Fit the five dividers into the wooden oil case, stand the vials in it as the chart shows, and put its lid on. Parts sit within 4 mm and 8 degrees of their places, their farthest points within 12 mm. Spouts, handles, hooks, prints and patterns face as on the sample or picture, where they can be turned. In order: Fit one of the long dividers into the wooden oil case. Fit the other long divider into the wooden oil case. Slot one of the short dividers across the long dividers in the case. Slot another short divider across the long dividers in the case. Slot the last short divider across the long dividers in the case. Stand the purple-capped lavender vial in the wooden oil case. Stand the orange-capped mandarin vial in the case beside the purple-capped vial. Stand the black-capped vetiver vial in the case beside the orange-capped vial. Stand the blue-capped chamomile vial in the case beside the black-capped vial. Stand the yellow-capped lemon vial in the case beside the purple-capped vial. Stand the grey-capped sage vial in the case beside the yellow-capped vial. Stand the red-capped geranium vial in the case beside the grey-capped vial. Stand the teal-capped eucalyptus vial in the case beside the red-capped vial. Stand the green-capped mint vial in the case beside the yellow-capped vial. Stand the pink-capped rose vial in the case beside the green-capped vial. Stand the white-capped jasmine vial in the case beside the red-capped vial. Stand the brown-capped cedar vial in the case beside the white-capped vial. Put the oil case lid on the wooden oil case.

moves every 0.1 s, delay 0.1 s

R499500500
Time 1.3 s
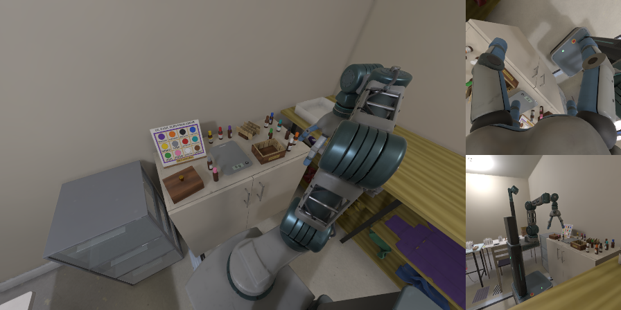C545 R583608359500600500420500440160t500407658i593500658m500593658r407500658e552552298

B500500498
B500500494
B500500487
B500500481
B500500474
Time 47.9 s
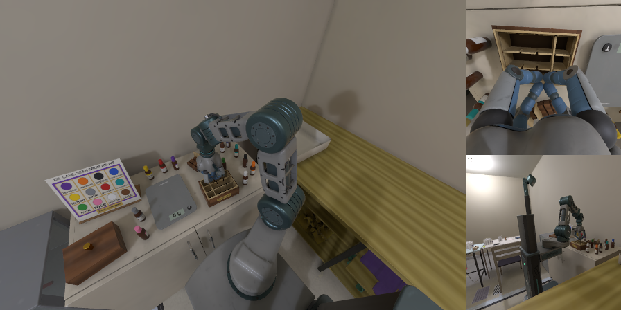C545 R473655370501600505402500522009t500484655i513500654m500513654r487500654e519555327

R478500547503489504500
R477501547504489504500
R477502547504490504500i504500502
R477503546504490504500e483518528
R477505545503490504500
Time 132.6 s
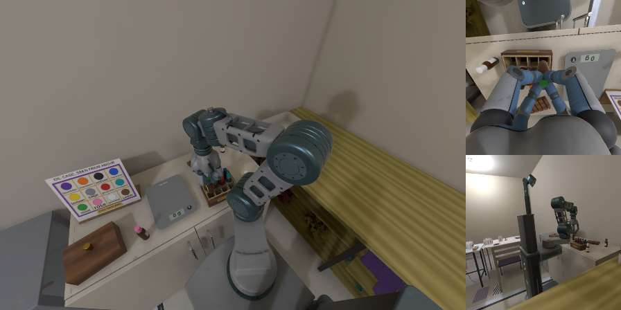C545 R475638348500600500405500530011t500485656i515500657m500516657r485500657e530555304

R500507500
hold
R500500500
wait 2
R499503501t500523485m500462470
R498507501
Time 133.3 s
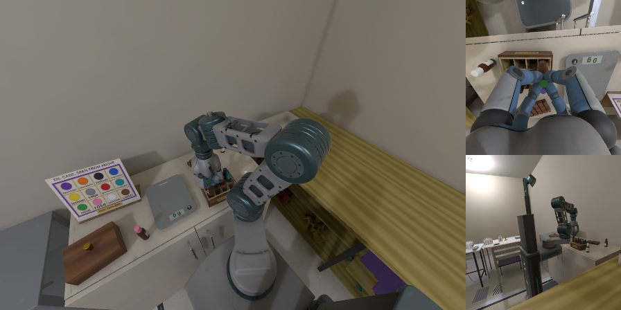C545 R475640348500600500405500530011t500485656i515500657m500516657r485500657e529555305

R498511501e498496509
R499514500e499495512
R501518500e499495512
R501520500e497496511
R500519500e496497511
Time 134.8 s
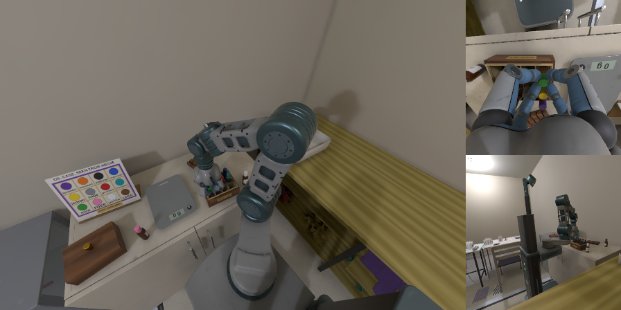C545 R474654348500600500405500530020t500481656i519500657m500520657r481500657e526552313

R497480498t500494501m500505500e510500498
R492482495t500495501i505500500r495500500
R480488488m500503500
R466493479
R456497472
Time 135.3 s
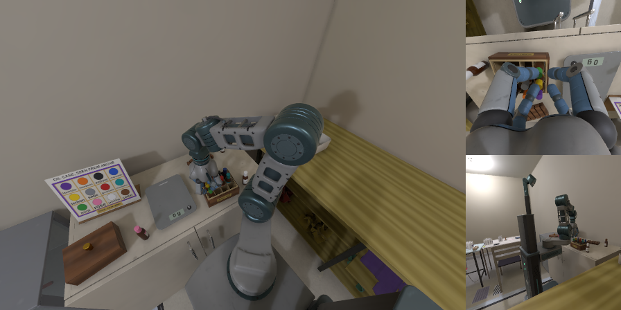C545 R468646345500600500405500530030t500475657i525500657m500525657r475500657e526552314

R453499470t500499500
R452500469
R452500469
R451500469
R451501469
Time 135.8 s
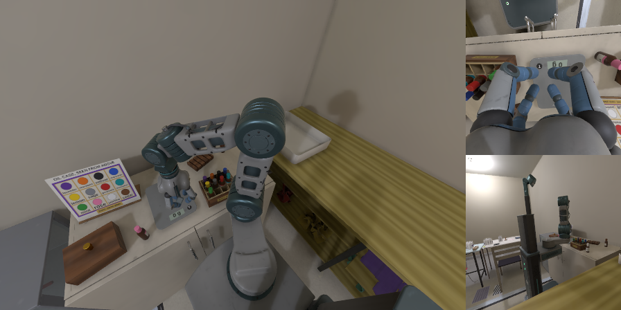C545 R444645329501600500405500530032t500474657i525500657m500525657r475500657e507552318

R452502469
R452502470
R453503471499501501500
R456504472
R467505479500500501500
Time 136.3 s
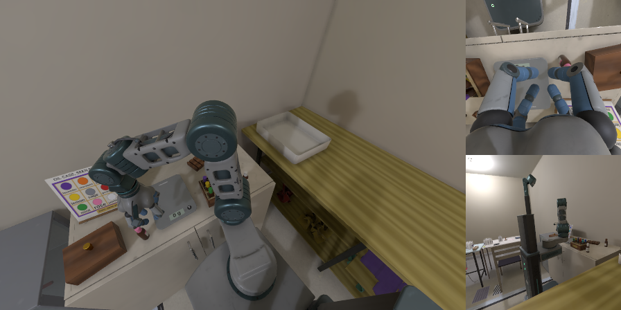C545 R419646313501600500405501531032t500474657i525500657m500525657r475500657e482553314

R479504486
R490503494
R497501498
R500500500
hold
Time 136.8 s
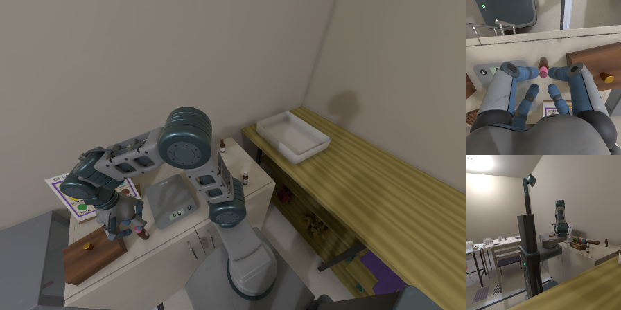C545 R410648308500600500405500530032t500474657i525500657m500525657r475500657e477554312

hold
R501506500
R501512499
R500517499
R500518500t500505500i495500500m500496500r505500500
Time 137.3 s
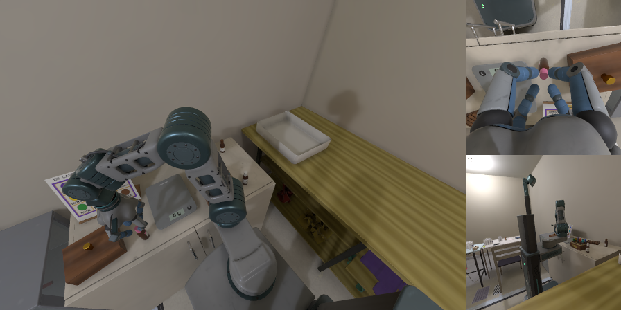C545 R411651308500600500405500530032t500474657i525500657m500525657r475500657e475554312

R500514500
R500508500i495500500m500496500
Rt500505500i495500500m500495500r505500500
R500501500t500505500i495500500r505500500
Rt500505500i495500500m500495500r505500500
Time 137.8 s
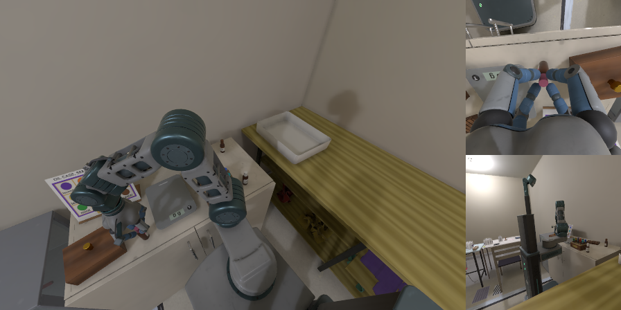C545 R411656307500600500405500530018t500482657i518500658m500519657r482500657e473555312

Rt500505500i495500500m500495500r505500500
Rt500501500i499500500m500499500r501500500
R500496500t500511494i482500490m500484491r517500490
R500489500t500521486i468500478m500469479r532500478
R503480502t500527481i460500468m500461470r540500469
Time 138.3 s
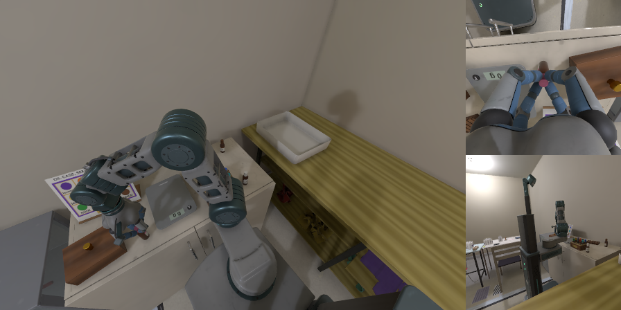C545 R411654307500600500405500530012t500485657i516500657m500516657r484500657e474555312

R509474505i461500469r538500470
R518471512t500525483i462500470m500463471
R528470518t500524484
R537473523
R542477526
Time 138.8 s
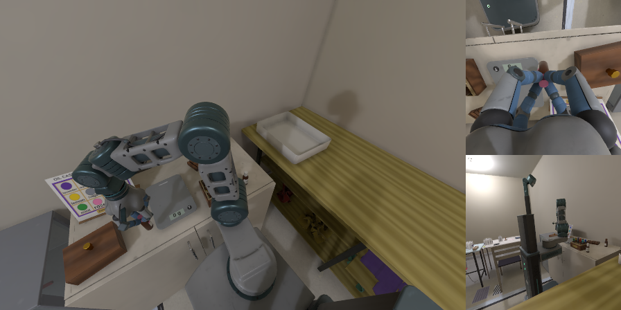C545 R422640314499600500405499530011t500486656i515500657m500516657r485500657e491552315

R544481528
R545484528
R546486528
R546488528e543501501
R546490529
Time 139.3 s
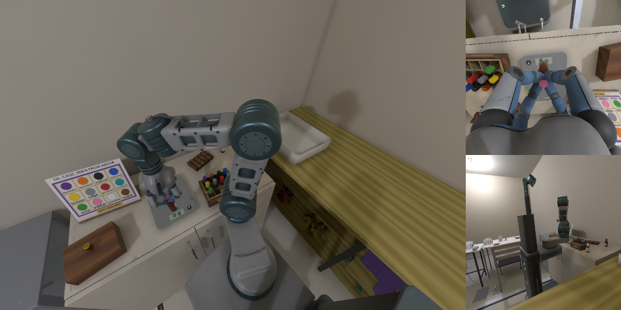C545 R445632329499600500405499530011t500486656i515500657m500516657r485500657e516552316

R546490529
R546491529
R546493529
R546495529
R545496528
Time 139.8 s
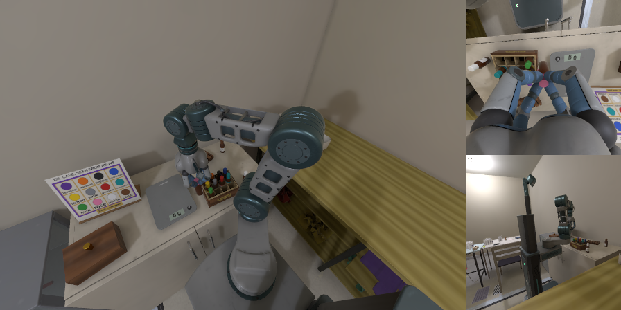C545 R469628344499600500405499530011t500486656i515500657m500516657r485500657e533554310

R539498524
R529502518
R516512511
R506525505
R501530501
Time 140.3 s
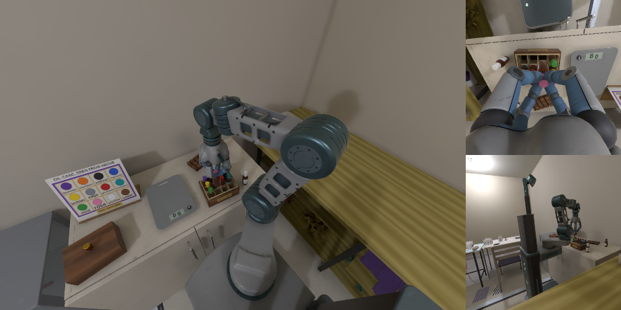C545 R483632352500600499405500530011t500486656i515500657m500516657r485500657e537553306

R499526500
R499516499
R500507499
R500501500
hold
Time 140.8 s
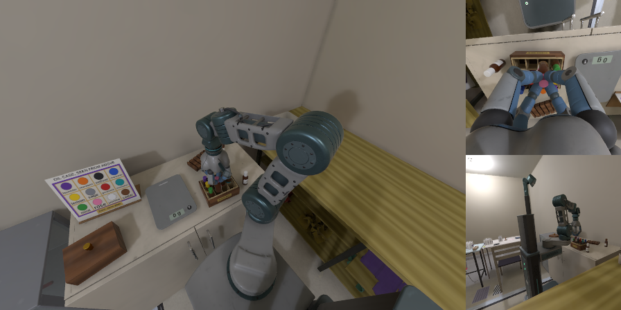C545 R483640352500600500405500530011t500486656i515500657m500516657r485500657e535553308

hold
R499503500
R499507500
R499511500
R500514500
R500518500
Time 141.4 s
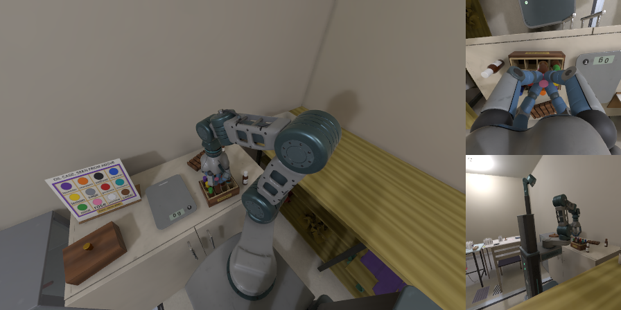C545 R482644352500600500405500530011t500486656i515500657m500516657r485500657e533553309

R500520500e495497509
R500519500e496497511
R501517500t500518489i469500479m500471480r530500480e496498510
R500512500t500506496i489500494m500489494r511500494
R500507500t500499500i501500500m500501500r499500500
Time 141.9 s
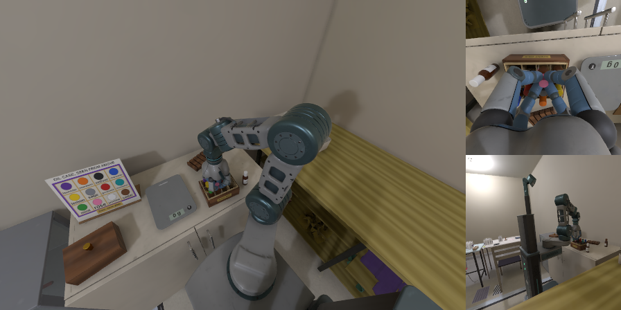C545 R482654352500600500405500530012t500485656i516500657m500516657r484500657e531552314

Rt500497500i503500500m500503500r497500500
Rt500496500i504500500m500504500r496500500
hold
Rt500499500m500501500
Rt500499500i502500500
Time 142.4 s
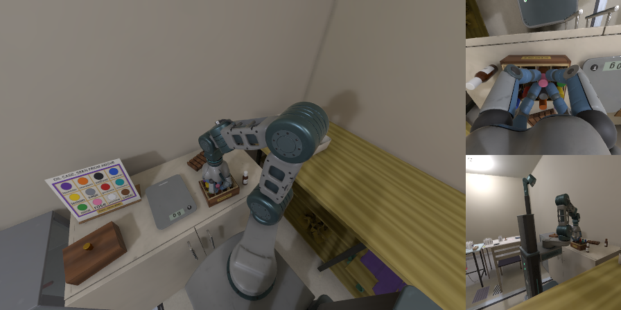C545 R482654352500600500405500530021t500480656i520500657m500520657r480500657e531552314

R500495500t500498501m500501500r499500500
R500487500r498500500
R501482500t500495501i504500500m500505500r495500500
R504480502i504500500
R513484508
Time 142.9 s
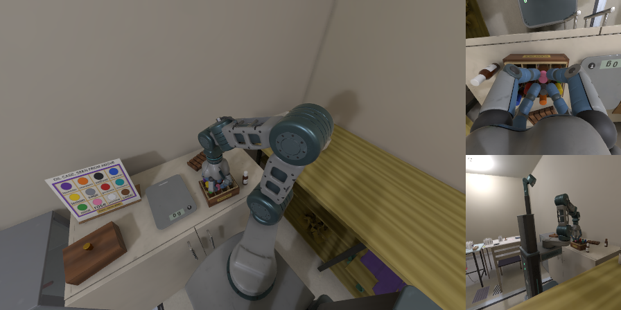C545 R483649352500600500405500530027t500477657i523500657m500523657r477500657e534552311

R526490517
R538496525
R545499529
R547502530
R547504530
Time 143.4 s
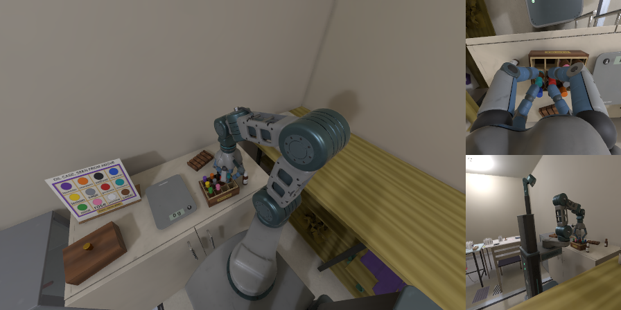C545 R500645363499600499405500530031t500475658i525500657m500525657r475500657e537552309

R539505526
R527506518
R515506509
R506503504
hold
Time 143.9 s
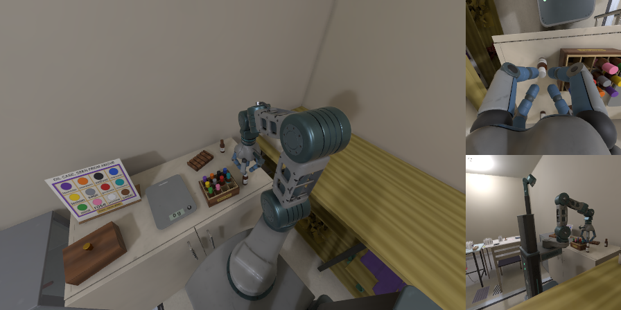C545 R515648373499600499405500530031t500475658i525500657m500525657r475500657e538552312

hold
hold
hold
R499505499
R499512499
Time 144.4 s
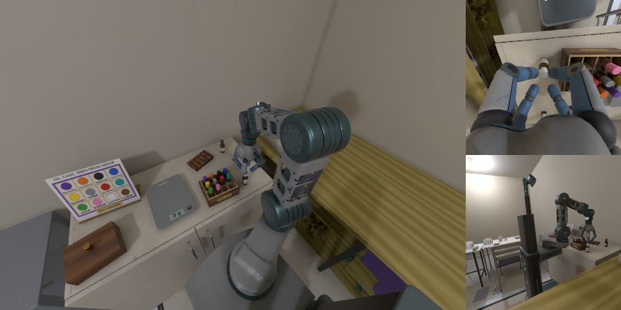C545 R515648373500600500405500530031t500475658i525500657m500525657r475500657e537552312

R500517500
R501519500t500505500i495500500m500496500r504500500
R500514500
R500508500t500505500i495500500r504500500
R500503500t500505500i495500500m500496500r504500500
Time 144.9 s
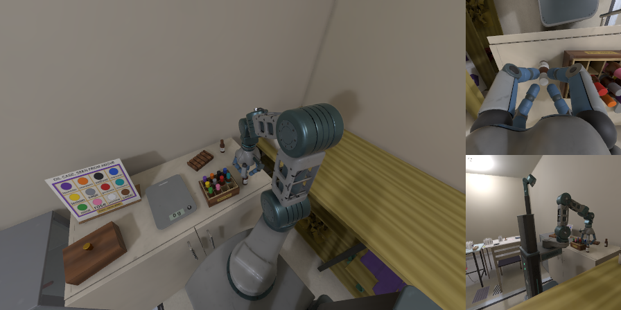C545 R515656373500600500405500530024t500479658i521500657m500522657r478500657e536552316

Rt500505500i495500500m500496500r504500500
Rt500505500i495500500r504500500
Rt500506500i495500500m500496500r505500500
Rt500500499i500500499m500501500r502500500
R500496500t500511493i483500490m500484491r516500491
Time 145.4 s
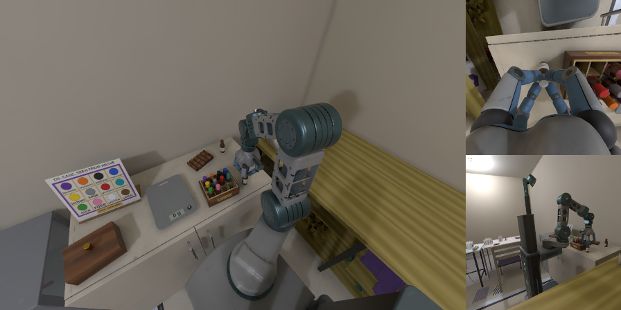C545 R515656373500600500405500530016t500485659i517500658m500519658r482500658e536552316

R500489500t500521486i468500479m500469480r530500480
R499476499t500521487i468500479m500469480r531500479e508499489
R497462498t500518490i472500482m500472483r527500483
R493454495t500519489i470500480m500471481r529500481
R485454491t500522487i467500477m500467478r532500477
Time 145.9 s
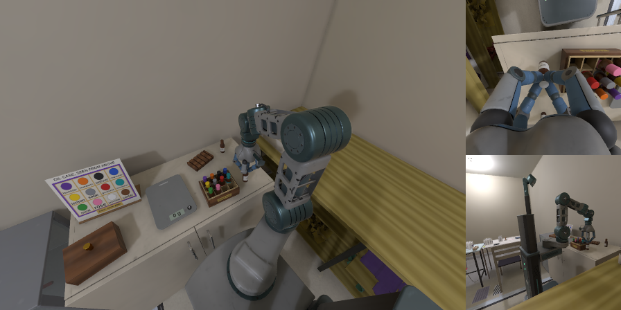C545 R514644372500600500405500530012t500486656i515500657m500518656r484500657e539552309

R477460485t500524485i464500473m500464474r535500474
R470467479t500525484i462500471m500462472r537500472
R464476475
R459486473
R463496476
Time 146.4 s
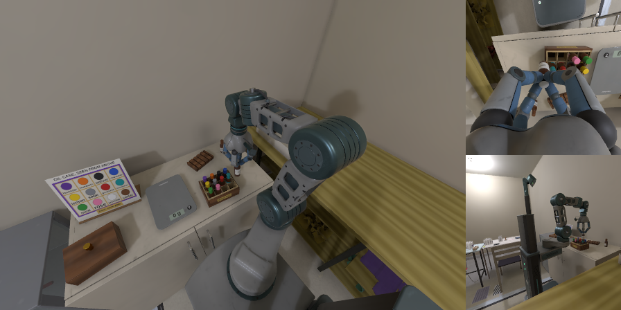C545 R500627363500600501405500531012t500487656i515500657m500517656r484500656e541553304

R474505482
R485516490
R494527496
R498530499
R500526500
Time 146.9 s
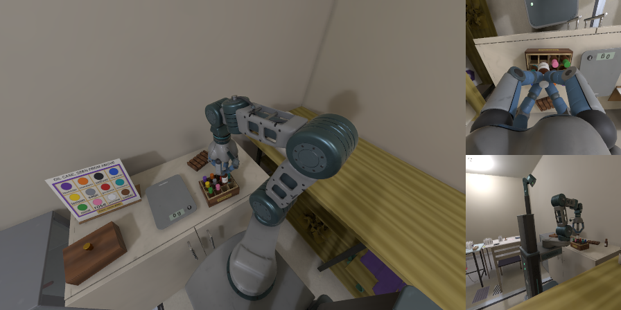C545 R490634356500600500405500530012t500487656i515500657m500517656r484500656e539553306

R501516500
R501507500
Rt500522486i465501474m500465475r534501474
Rt500517490i472501482m500472482r527501482
Ri472501482r527501482
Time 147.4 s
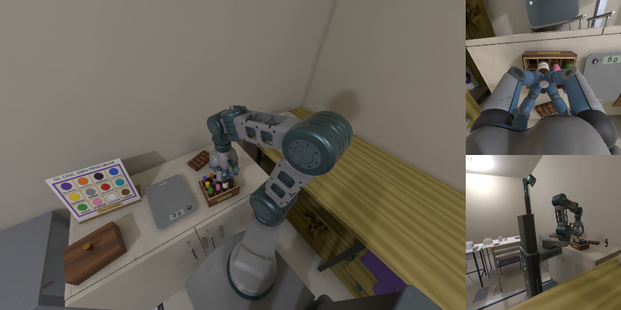C545 R490640356500600500405500530012t500486656i515500657m500517656r484500656e538552307

Ri472501482r527501482
R500503500t500517491i472501482r527501482
R499507500
R499511500
R500514500
R501517500
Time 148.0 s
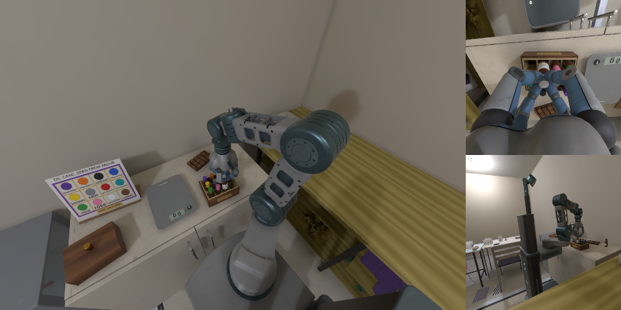C545 R490646356500600500405500530012t500486656i515500657m500517656r484500656e537552308

R500520500t500518489i470501480m500470480r529501480
R500520500t500521487i467501476m500467477r533501477
R500518500t500517490i473501482m500473482r527501482
R500512500t500506497i490500495m500490495r510500495e499500508
R500506500t500499500i501500500m500501500r499500500e501500506
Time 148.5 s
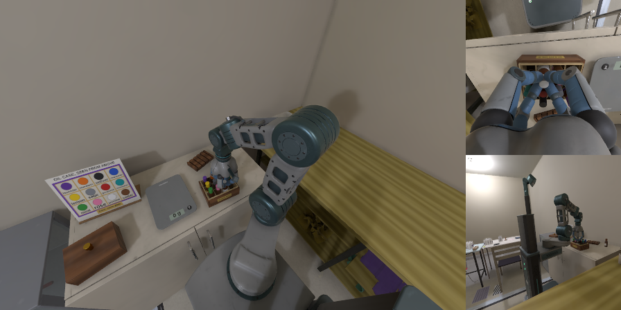C545 R490654356500600500405500530013t500486656i515500657m500518656r484500657e534552312

R501502499t500497500i503500500m500503500r497500500
Rt500496500i504500500m500504500r496500500
hold
Rt500497500i503500500
Rt500498500m500498500r500500499
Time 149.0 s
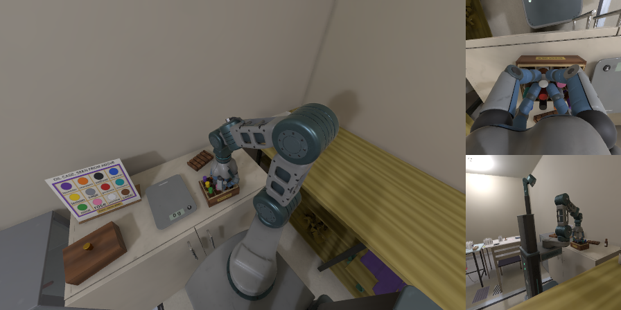C545 R490654356500600500405500530023t500481657i520500657m500522657r479500657e534552313

R500499500t500498500m500498500r500500501
R500492500t500498500i501500500m500499500r499500500
R500484501t500495501i504500501m500504501r496500501
R500480504
R499482509i504500500r496500500
R497488524m500502500r498500500
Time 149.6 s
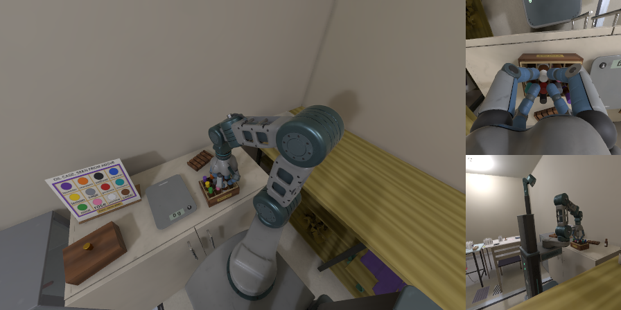C545 R490648357500600500405500530029t500476657i524500658m500524657r476500657e536552311

R496493539t500499500
R495497551
R495499556
R494500558
R494500559
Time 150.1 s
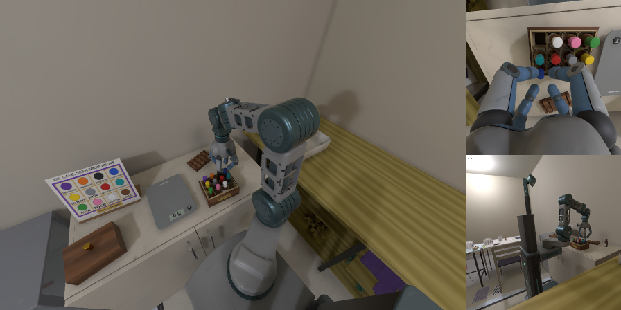C545 R488645380500600499405500530031t500475658i525500657m500525657r475500657e523553327

R494501559
R494501558
R494502558
R494502558
R494504558
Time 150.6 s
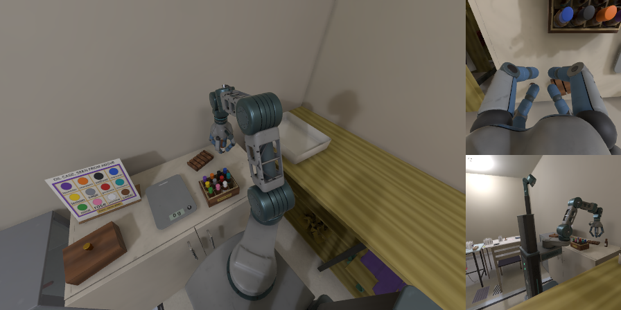C545 R485645411500600499405500530032t500475658i526500657m500525657r475500657e512563350

R494505555
R495505543
R497505528
R498503514
hold
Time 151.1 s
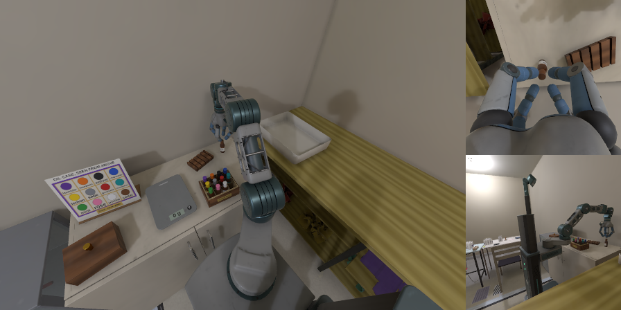C545 R484648432500600499405500530032t500475658i526500657m500525657r475500657e506574365

hold
hold
hold
hold
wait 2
R500505499
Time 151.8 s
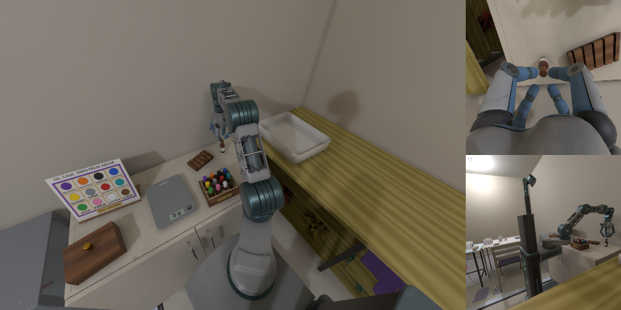C545 R483648433500600500405500530032t500475658i526500657m500525657r475500657e506574365

R500512498e503503500
R500517498e503505502
R501519500t500505500i496500500m500496500r504500500
R500515500
R500508500t500505500i496500500m500496500r505500500
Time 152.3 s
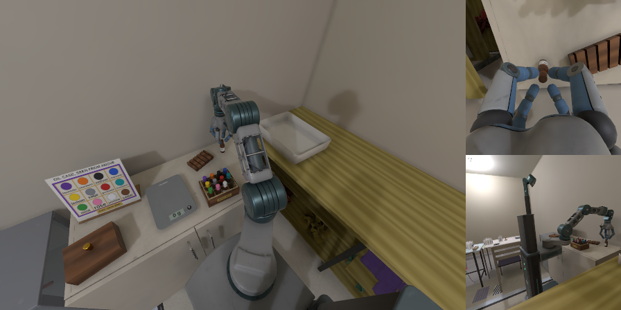C545 R483655433500600500405500530028t500477658i524500657m500524657r476500657e506576366

Rt500505500i495500500m500495500r505500500
Rt500505500r505500500
Rt500505500i495500500m500495500r505500500
R500500500t500505500i495500500m500495500r505500500
Rt500500499i495500500m500501500r499500500
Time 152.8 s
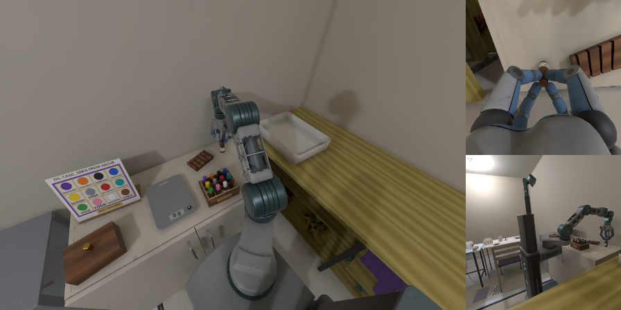C545 R483656432500600500405500530015t500484658i518500658m500518658r483500658e507576366

R500497500t500506497i492500496m500491496r509500496
R500491500t500517490i477500486m500476485r524500485
R501484496t500521488i472500481m500469480r531500480
R502481488m500471481
R505477478t500520488i472500481m500470480r531500480
